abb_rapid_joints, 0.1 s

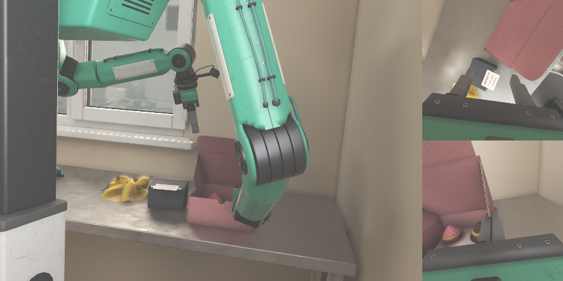R joints -6 23 -29 76 38 32 -16, 541 -237 895, 97 23 1, 23 -97 1, 1. L joints 44 15 -71 107 27 -95 16, 512 -30 1070, 37 -7 -93, -80 -53 -28, 68. Torso joints 907. Base. Camera -540 -558 1187, 91 40 -14, 41 -91 7
T_ROB_R: MoveAbsJ [-6.1,23.4,-29.3,75.7,37.9,32.1,-16.5], vmax, fine, tool0;
T_ROB_R: g_MoveTo 1.1;
T_ROB_L: MoveAbsJ [43.6,15.1,-71.1,106.6,27.0,-95.1,16.1], vmax, fine, tool0;
T_ROB_L: g_MoveTo 67.8;
Set_torso [906.8];
Set_base [0.0,0.0,0.0];

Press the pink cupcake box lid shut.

T_ROB_R: MoveAbsJ [-6.3,23.3,-28.9,76.2,38.2,30.7,-16.9], vmax, fine, tool0;
T_ROB_R: g_MoveTo 0.0;
T_ROB_L: MoveAbsJ [47.1,9.7,-72.2,99.5,32.4,-97.0,8.8], vmax, fine, tool0;
Set_base [0.2,0.0,0.0];
